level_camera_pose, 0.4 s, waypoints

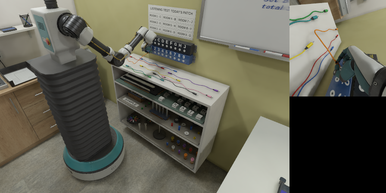R 18 589 1459, 38 84 39, -77 5 64, 2, tips 18 34 107, 19 56 109, 6 45 63, -10 43 55, -22 42 50. Base. Camera 1549, -2 58 81, 100 3 0
R504647615538584539423505564002t500500500i500500500m500500500r500500500l500500500 B500500500

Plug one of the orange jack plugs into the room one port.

R506647616538584539423505564000t501510494i502490494m500500501
